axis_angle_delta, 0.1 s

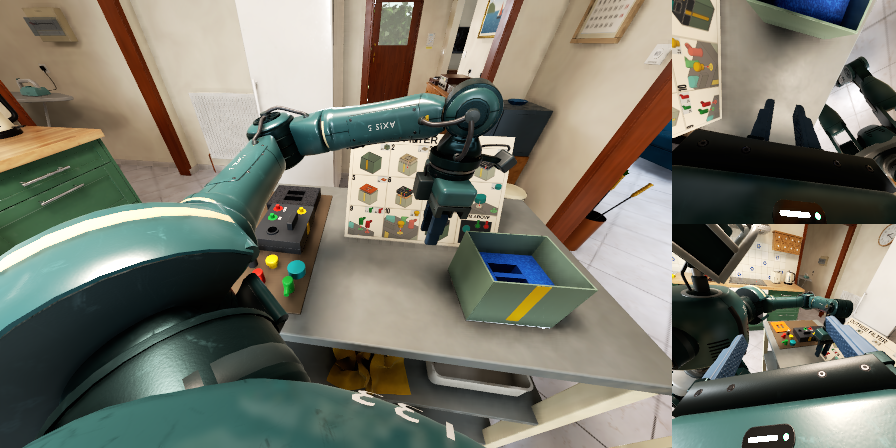R 332 -126 423, -36 93 -7, 86 36 36, 110. L 428 181 181, 1 -1 -100, -74 -67 0, 27. Base. Head 48 39. Camera 87 64 455, 52 58 -63, 74 -67 0

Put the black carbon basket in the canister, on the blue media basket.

right position: 0.0 0.0 0.0
left position: -2.5 4.9 -0.6; rotation: 0.20 0.98 0.02 0.4
